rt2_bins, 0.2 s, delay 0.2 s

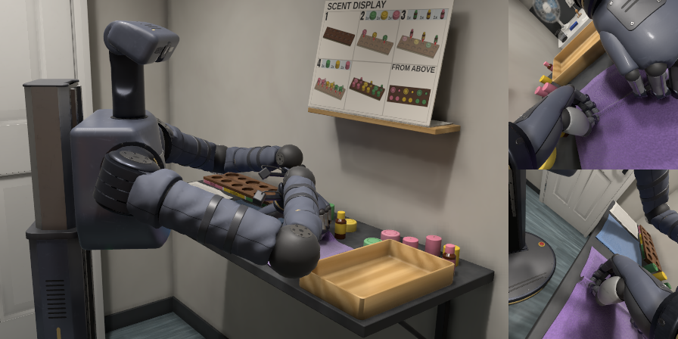R 360 55 816, 0 0 -100, -52 85 0, 0, tips 15 48 120, 16 62 125, 3 60 125, -12 56 122, -28 57 109. L 486 129 817, 0 0 -100, -52 85 0, 0, tips 15 -44 121, 20 -59 125, 3 -57 124, -12 -53 122, -27 -54 109. Base. Camera 206 -1251 1342, 9 97 -24, 100 -9 1

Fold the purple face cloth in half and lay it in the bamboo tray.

0 128 128 133 128 128 128 255 128 128 128 128 128 128 128 128 128 128 128 128 128 127 128 128 128 133 128 128 128 255 128 127 127 128 128 128 129 129 128 128 129 128 128 128 128 128 128 128
